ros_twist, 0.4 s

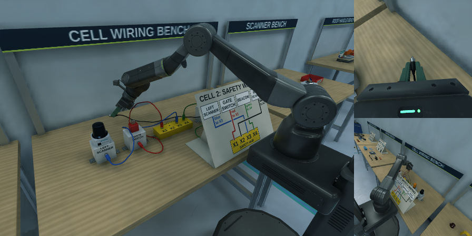R 753 451 65, 36 55 -76, 80 -60 -5, 13. Base. Camera -136 704 553, 69 -51 -51, -59 -81 2

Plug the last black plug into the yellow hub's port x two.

twist: {linear: {x: -0.122, y: -0.130, z: 0.211}, angular: {x: -0.31, y: 0.80, z: -0.49}}
gripper: {position: 0.000}
cmd_vel: {linear: {x: 0.000, y: 0.000}, angular: {z: 0.000}}
